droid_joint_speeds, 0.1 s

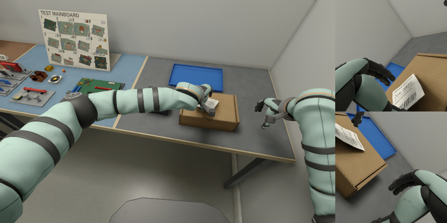R joints 18 30 4 123 67 -119 57, 459 -303 151, 0 0 -100, 100 0 0, 60, tips 13 3 105, 17 75 105, 3 76 106. L joints 71 20 -71 87 40 -64 89, 539 -117 138, 19 -24 -95, -88 39 -28, 58, tips 13 1 104, 18 -69 106, 3 -69 105. Torso joints 269. Base. Camera 123 4 606, 60 5 -80, 7 -100 -1

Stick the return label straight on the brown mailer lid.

[-0.01, 0.00, 0.01, -0.01, 0.00, 0.02, -0.02, 0.25, 0.000, 0.000, 0.000, 0.000, 0.000, 0.000, 0.000, 0.000, 0.000, 0.07, 0.40, 0.16, 0.42, 0.35, -0.17, -0.09, 0.04, 0.013, 0.002, 0.003, 0.000, 0.000, 0.000, 0.000, 0.000, 0.000, 0.000, 0.000, 0.000, 0.00]
